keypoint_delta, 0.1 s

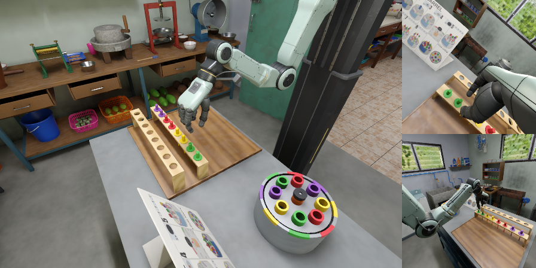R -20 456 575, 1 100 -1, -76 0 -65, 16, tips 20 31 149, 20 80 150, 8 53 90, -13 49 80. Camera 648, 0 65 76, 100 0 0

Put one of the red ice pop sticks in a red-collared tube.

R465505538501500505494500500t500501500i500500500m499500500r500500500
